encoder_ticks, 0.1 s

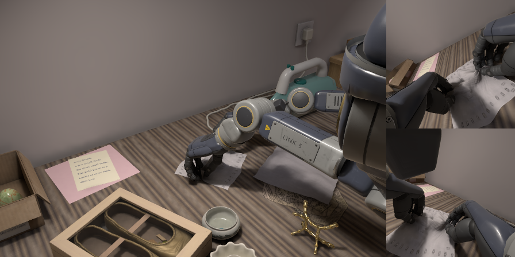R joints 46 40 -84 77 69 -26 0, 567 -35 27, 10 57 -82, 91 28 30, 1, tips 17 44 122, 21 59 125, 4 60 124, -12 55 121, -28 57 109. L joints -77 42 79 86 -54 -57 21, 525 65 14, 3 1 -100, -94 -34 -4, 0, tips 16 -46 121, 22 -60 125, 4 -61 125, -12 -57 122, -28 -59 109. Torso joints 533. Camera -19 550 572, 67 -55 -51, -64 -77 -2
2571,2500,1096,2925,2832,1754,2048,1,17,44,122,21,59,125,4,60,124,-12,55,121,-28,57,109,1177,2527,2943,3027,1429,1394,2289,0,16,-46,121,22,-60,125,4,-61,125,-12,-57,122,-28,-59,109,533

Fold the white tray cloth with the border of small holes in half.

2571,2502,1099,2931,2824,1749,2058,0,17,54,118,20,50,122,4,57,123,-12,55,122,-28,57,109,1171,2521,2949,3034,1443,1399,2285,0,18,-60,115,21,-48,121,4,-54,123,-12,-57,122,-28,-58,109,533
